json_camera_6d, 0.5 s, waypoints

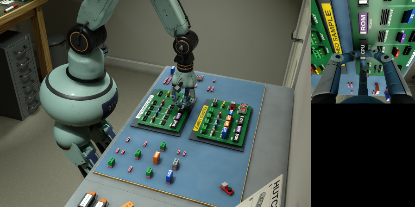R 109 -1 1375, 1 84 55, -64 -41 65, 14, tips 0 -16 146, 13 7 147, -13 7 146. Base. Camera 1684, 1 -83 -56
{"arm": {"position": [0.109, -0.001, 1.375], "rotation": [-0.765, 0.361, -0.533, -0.644, -0.411, 0.645], "gripper": 0.014, "thumb": [0.000, -0.016, 0.146], "index": [0.013, 0.007, 0.147], "middle": [-0.013, 0.007, 0.146]}, "base": [0.000, 0.000, 0.000]}

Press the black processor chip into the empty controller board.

{"arm": {"position": [0.108, 0.001, 1.375], "rotation": [-0.765, 0.361, -0.533, -0.643, -0.412, 0.645], "gripper": 0.019, "thumb": [0.000, -0.019, 0.146], "index": [0.016, 0.009, 0.146], "middle": [-0.016, 0.009, 0.146]}, "base": [0.000, 0.000, 0.000]}
